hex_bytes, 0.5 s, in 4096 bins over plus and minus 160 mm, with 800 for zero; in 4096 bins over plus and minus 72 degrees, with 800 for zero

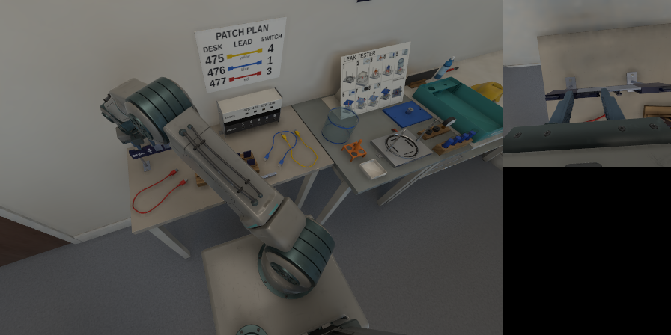R -427 635 552, -9 97 22, 93 1 36, 44. Base. Camera 766, 0 82 57, 100 0 0

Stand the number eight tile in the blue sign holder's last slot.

732A376C67F87B69E0998800800800
